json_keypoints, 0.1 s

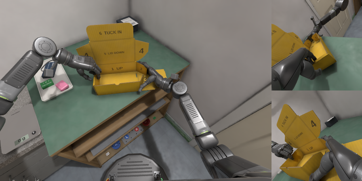R 518 -28 880, -1 98 -18, 99 3 15, 96, tips 14 -36 106, 21 128 108, 4 130 108, -13 131 104, -31 125 83. L 496 177 902, 6 -12 -99, -10 99 -12, 13, tips 15 -28 124, 15 -66 125, 7 -47 82, -10 -40 66, -21 -39 60. Base. Head -2 52. Camera 88 -15 1365, 58 -1 -82, -4 -100 -1
{"right": {"points": [519.0, -146.3, 902.1, 460.8, -30.3, 871.8, 575.4, -26.3, 888.9], "thumb": [14.3, -36.1, 106.0], "index": [21.1, 127.8, 108.2], "middle": [3.9, 130.1, 107.8], "ring": [-12.6, 131.0, 104.5], "little": [-30.7, 125.2, 83.2]}, "left": {"points": [488.6, 191.3, 1021.0, 494.6, 193.5, 900.0, 498.1, 160.6, 904.2], "thumb": [14.6, -27.8, 124.0], "index": [14.9, -65.6, 125.2], "middle": [6.5, -46.7, 82.2], "ring": [-9.6, -40.2, 66.0], "little": [-21.1, -38.8, 59.8]}, "base": [0.0, 0.0, 0.000], "head": [-0.036, 0.909]}

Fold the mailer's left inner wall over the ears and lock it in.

{"right": {"points": [518.5, -143.2, 898.4, 459.9, -27.0, 869.6, 574.6, -22.9, 886.4], "thumb": [14.9, -34.3, 107.3], "index": [21.5, 125.5, 110.3], "ring": [-12.8, 131.1, 104.9], "little": [-30.1, 125.1, 83.4]}, "left": {"points": [492.4, 184.2, 1013.4, 492.5, 186.7, 892.6, 495.0, 160.1, 895.1], "thumb": [14.6, -31.8, 124.0], "index": [14.9, -61.6, 125.2], "middle": [6.5, -43.7, 75.2], "ring": [-9.7, -40.3, 65.7], "little": [-20.8, -38.7, 59.8]}}
